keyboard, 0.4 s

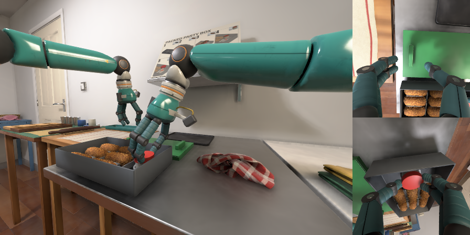R -73 106 287, -39 92 2, -40 -15 -90, 37, tips 0 -27 145, 12 29 146, -12 26 147. L -201 57 524, 9 98 18, 91 0 -42, 56, tips 0 37 146, 12 -36 146, -12 -36 147. Base. Head 24 4. Camera 158, 0 7 100, 100 0 0

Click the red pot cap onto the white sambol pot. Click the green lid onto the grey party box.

R> f13 x15 thumb 0 2 -1 index 0 -3 -1 middle 0 -2 -1
